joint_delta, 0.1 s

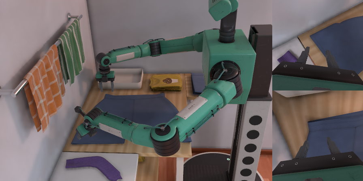R joints 72 25 -70 68 71 -95 126, 724 -178 866, -1 0 -100, -100 -6 1, 58. L joints 74 50 -82 83 87 -48 -11, 751 276 875, 45 -40 -80, -66 -75 0, 52. Torso joints 598. Base. Camera 316 1390 1807, 12 -85 -51, -99 -11 -6

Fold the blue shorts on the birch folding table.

R491505498483495514489500 L481451512428520521440500 B500500500
